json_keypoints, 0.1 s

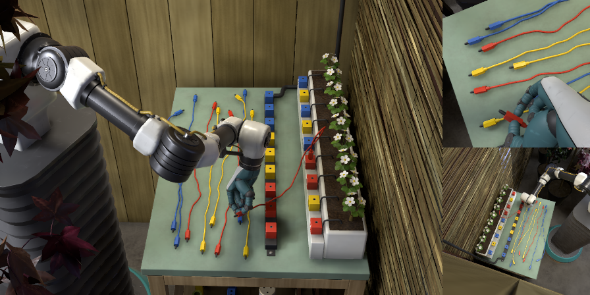R 169 -558 78, -54 -49 -68, 20 71 -68, 1, tips 18 34 107, 19 56 108, 7 45 63, -10 43 56, -22 42 51. Base. Camera -777 -1076 1242, 65 40 -65, 50 -87 -4
{"arm": {"points": [234.2, -498.4, 159.9, 166.8, -565.2, 85.6, 171.0, -550.2, 71.3], "thumb": [18.3, 34.2, 106.8], "index": [18.6, 55.9, 108.2], "middle": [6.6, 44.9, 63.1], "ring": [-9.9, 43.3, 56.2], "little": [-22.1, 42.0, 50.9]}, "base": [0.0, 0.0, 0.000]}

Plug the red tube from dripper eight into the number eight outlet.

{"arm": {"points": [249.3, -486.8, 150.4, 176.7, -565.0, 94.6, 182.0, -555.4, 77.8], "thumb": [20.3, 56.1, 91.7], "index": [23.5, 34.9, 92.2], "middle": [6.6, 44.9, 63.0], "ring": [-10.0, 42.9, 56.4], "little": [-21.8, 42.0, 50.8]}}
